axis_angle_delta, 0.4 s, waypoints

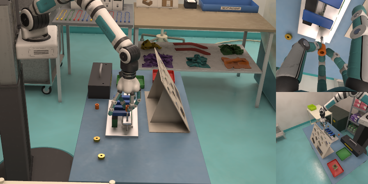R 467 -501 960, 0 0 -100, 72 -69 0, 15, tips 0 -15 146, 94 -30 144, 9 13 146, -9 13 146, -90 -29 145. Base. Camera 204 -1991 1802, 18 87 -45, 98 -18 4

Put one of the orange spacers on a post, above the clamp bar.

position: -0.1 0.1 -1.4; rotation: 0.00 -0.23 0.97 0.1; gripper: 0.0; thumb: 0.0 0.4 -0.2; index: 0.0 0.0 0.0; middle: -0.3 -0.4 -0.3; ring: 0.4 -0.3 -0.2; little: 0.0 0.0 0.0
base: 0.0 0.0 0.0
